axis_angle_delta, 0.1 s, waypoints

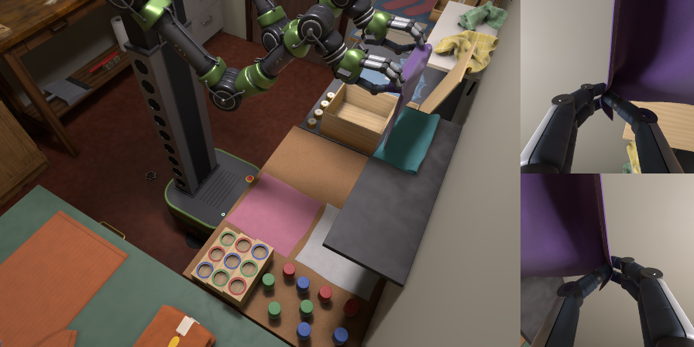R 734 -97 1352, 100 0 -8, 8 0 100, 0, tips 0 -2 145, 12 10 147, -12 8 147. L 734 92 1352, 100 0 -8, -8 0 -100, 0, tips 0 2 145, 12 -8 146, -12 -7 147. Base. Camera 805 -830 1909, -31 50 -81, 86 51 -1

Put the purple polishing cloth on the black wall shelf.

right position: 3.0 -0.2 -2.4; rotation: -0.14 -0.98 -0.17 1.1; thumb: 0.0 2.5 -1.6; index: 0.0 -2.3 -1.1; middle: 0.0 -2.1 -1.0
left position: 3.0 -0.2 -2.4; rotation: -0.19 -0.96 -0.23 1.1; thumb: 0.0 -2.4 -1.6; index: 0.0 2.1 -1.1; middle: 0.0 2.1 -1.1
base: 0.0 0.0 0.0
